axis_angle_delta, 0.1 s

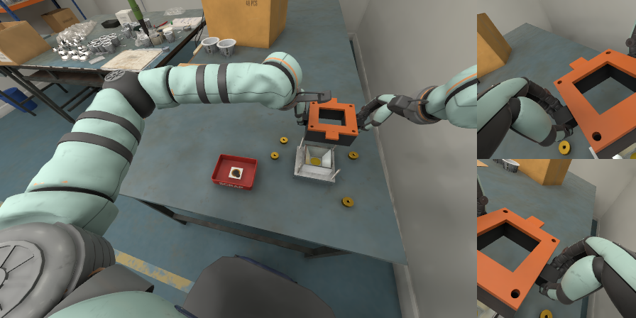R 605 -120 136, -2 34 -94, 100 9 1, 18, tips 13 23 104, 18 54 105, 3 54 105. L 593 25 137, 4 -34 -94, -100 -10 -1, 18, tips 12 -23 104, 17 -54 105, 3 -54 105. Base. Camera 217 32 463, 48 29 -83, 36 -92 -11

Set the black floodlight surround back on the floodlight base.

right position: -4.0 -0.1 -0.2; rotation: 0.03 0.87 0.49 0.5; gripper: 0.3; thumb: 0.3 2.9 -1.2; index: -0.1 -1.9 -0.8; middle: 0.1 -1.0 -0.4
left position: -4.0 0.0 -0.1; rotation: 0.25 0.94 -0.21 0.4; gripper: 0.3; thumb: 0.4 -2.7 -1.2; index: 0.0 2.0 -0.8; middle: 0.0 1.1 -0.4
base: 0.0 0.0 0.0
